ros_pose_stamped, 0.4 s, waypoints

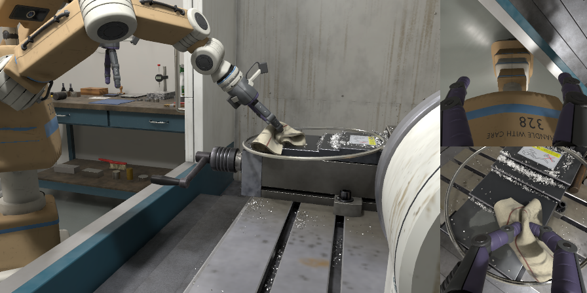R 584 -461 171, 69 -18 -70, -26 -97 0, 3, tips 0 5 143, 0 25 144. L 284 -23 256, 0 0 -100, 0 -100 0, 126, tips 0 75 146, 0 -74 147. Camera 48 -1232 346, 43 87 -24, 90 -45 1
right_pose: {position: {x: 0.5838, y: -0.4608, z: 0.1708}, orientation: {x: 0.915, y: -0.121, z: 0.381, w: 0.049}}
right_gripper: {position: 0.0034}
right_thumb: {thumb_x: 0.0000, thumb_y: 0.0048, thumb_z: 0.1429}
right_index: {index_x: 0.0000, index_y: 0.0248, index_z: 0.1444}
left_pose: {position: {x: 0.2836, y: -0.0232, z: 0.2560}, orientation: {x: -1.000, y: 0.000, z: 0.001, w: 0.002}}
left_gripper: {position: 0.1261}
left_thumb: {thumb_x: 0.0000, thumb_y: 0.0746, thumb_z: 0.1460}
left_index: {index_x: 0.0000, index_y: -0.0741, index_z: 0.1465}

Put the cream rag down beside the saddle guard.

right_pose: {position: {x: 0.5712, y: -0.4860, z: 0.2500}, orientation: {x: 0.914, y: -0.142, z: 0.376, w: 0.054}}
right_gripper: {position: 0.0000}
right_thumb: {thumb_x: 0.0000, thumb_y: 0.0251, thumb_z: 0.1284}
right_index: {index_x: 0.0000, index_y: -0.0097, index_z: 0.1287}
left_pose: {position: {x: 0.2831, y: -0.0218, z: 0.2562}, orientation: {x: -1.000, y: 0.000, z: 0.001, w: 0.001}}
